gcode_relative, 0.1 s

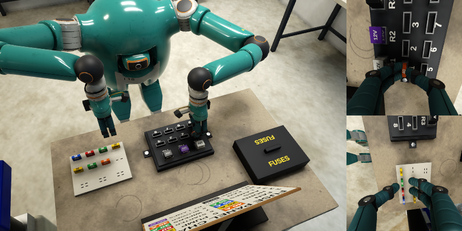R 443 -178 145, 8 0 -100, 100 -3 8, 18, tips 0 -18 145, 12 17 146, -12 17 147. L 497 116 58, 11 0 -99, -99 2 -11, 2, tips 0 10 144, 12 -10 146, -12 -9 146. Base. Camera 948 -156 814, -57 23 -79, 35 94 1

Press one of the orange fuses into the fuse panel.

T1 G91 G1 X-0.1 Y0.3 Z-13.3 A0.0 B0.0 C0.0 S18.9
T2 G91 G1 X0.0 Y-0.1 Z-4.9 A0.0 B0.0 C0.0 S0.0
